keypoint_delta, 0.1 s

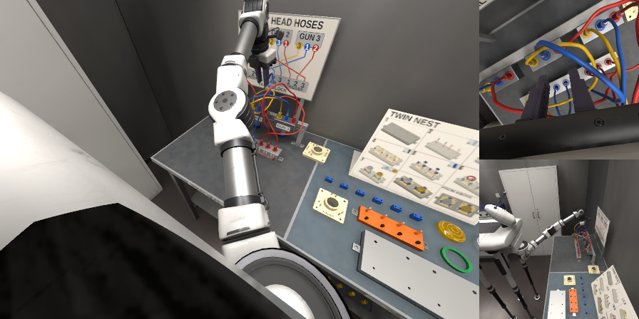R 97 277 687, 21 96 17, 67 -1 -75, 27. Base. Camera 596, 0 75 67, 100 0 0

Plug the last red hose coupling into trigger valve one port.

R500504501501501500501501500
